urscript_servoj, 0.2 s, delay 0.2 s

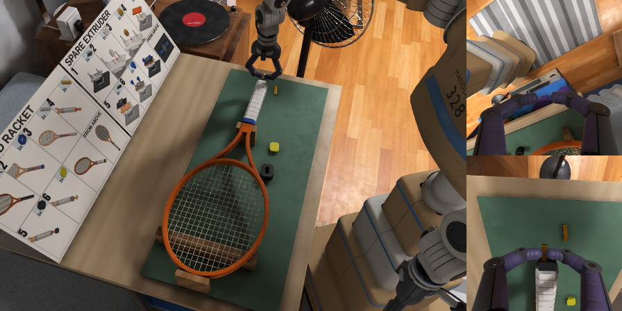R joints 92 64 -114 75 -66 8 -47, 377 -523 65, 3 5 -100, -87 50 0, 4, tips 0 -11 130, 0 10 130. L joints 116 35 -116 123 -70 11 30, 330 247 180, 0 0 -100, 82 57 0, 18, tips 0 18 130, 0 -17 130. Torso joints 550. Base. Camera 696 386 975, -14 -56 -82, -97 23 0
servoj([1.6090, 1.1135, -1.9922, 1.3136, -1.1463, 0.1475, -0.8210]) # right
rq_move(246) # right
set_thumb([0.000, -0.011, 0.130]) # right
set_index([0.000, 0.010, 0.130]) # right
servoj([2.0215, 0.6186, -2.0221, 2.1496, -1.2249, 0.1975, 0.5218]) # left
rq_move(219) # left
set_thumb([0.000, 0.018, 0.130]) # left
set_index([0.000, -0.017, 0.130]) # left
set_torso([0.550])
set_base([0.000, 0.000, 0.0000])

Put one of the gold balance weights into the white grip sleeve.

servoj([1.6079, 1.1059, -1.9888, 1.3138, -1.1482, 0.1471, -0.8131]) # right
rq_move(255) # right
set_thumb([0.000, -0.008, 0.128]) # right
set_index([0.000, 0.006, 0.128]) # right
set_thumb([0.000, 0.017, 0.130]) # left
set_index([0.000, -0.018, 0.131]) # left
set_base([0.000, 0.000, 0.0001])
